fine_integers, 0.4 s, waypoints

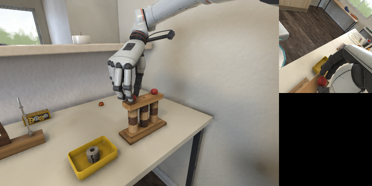R 550 5 182, 1 0 -100, -33 94 0, 31, tips 21 40 177, 34 93 178, 9 93 178, -14 57 94, -31 55 85. Base. Camera 186 276 360, 72 -60 -36, -65 -76 -1
55037,537,18155,-5304,30839,34,3097,2142,4037,17688,3365,9251,17775,882,9277,17787,-1386,5693,9357,-3064,5511,8503,0,0,0

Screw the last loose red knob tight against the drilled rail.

54999,565,17982,-4963,30909,18,2064,2145,4308,17605,3358,8549,17780,882,8423,17793,-1392,5716,9335,-3037,5511,8510,0,-1,2
